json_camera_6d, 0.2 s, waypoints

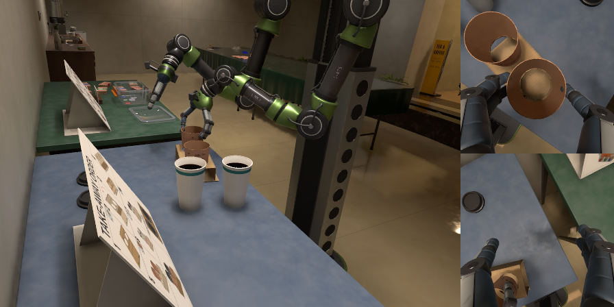R -299 -204 1231, -48 82 31, -9 -40 91, 126, tips 0 -72 146, 12 72 146, -12 71 146. L -138 -82 1170, -29 96 2, -84 -26 48, 78, tips 0 47 145, 12 -48 147, -12 -48 147. Base. Camera 520, 6 -92 -39
{"right": {"position": [-0.299, -0.204, 1.231], "rotation": [-0.873, -0.409, -0.264, -0.092, -0.395, 0.914], "gripper": 0.126, "thumb": [0.000, -0.072, 0.146], "index": [0.012, 0.072, 0.146], "middle": [-0.012, 0.071, 0.146]}, "left": {"position": [-0.138, -0.082, 1.170], "rotation": [-0.462, -0.124, -0.878, -0.838, -0.265, 0.478], "gripper": 0.078, "thumb": [0.000, 0.047, 0.145], "index": [0.012, -0.048, 0.147], "middle": [-0.012, -0.048, 0.147]}, "base": [0.000, 0.000, 0.000]}

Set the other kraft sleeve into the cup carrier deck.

{"right": {"position": [-0.299, -0.204, 1.231], "rotation": [-0.873, -0.409, -0.265, -0.091, -0.396, 0.914], "gripper": 0.126, "thumb": [0.000, -0.073, 0.146], "index": [0.012, 0.072, 0.146], "middle": [-0.012, 0.071, 0.146]}, "left": {"position": [-0.140, -0.068, 1.175], "rotation": [-0.462, -0.124, -0.878, -0.838, -0.264, 0.478], "gripper": 0.064, "thumb": [0.000, 0.031, 0.144], "index": [0.012, -0.036, 0.147], "middle": [-0.012, -0.034, 0.146]}, "base": [0.000, 0.000, 0.001]}
